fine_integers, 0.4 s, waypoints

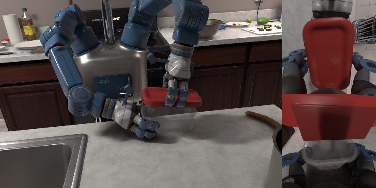R 649 127 32, 11 93 -34, 99 -12 0, 71, tips 0 -47 115, 16 48 117, -15 45 118. L 648 188 113, 7 -28 -96, -100 -2 -7, 91, tips 0 57 116, 15 -57 118, -15 -57 118. Camera 1258 62 410, -90 6 -43, 9 99 -6
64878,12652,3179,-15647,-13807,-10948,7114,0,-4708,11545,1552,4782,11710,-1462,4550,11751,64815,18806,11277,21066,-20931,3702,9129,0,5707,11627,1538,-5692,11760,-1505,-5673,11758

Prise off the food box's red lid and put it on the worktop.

64860,12538,3310,-15666,-13876,-10943,7605,0,-5045,11544,1567,5085,11715,-1447,4863,11751,65394,21418,11755,23514,-18703,3579,7651,0,3306,11520,1550,-3569,11761,-1493,-3563,11760
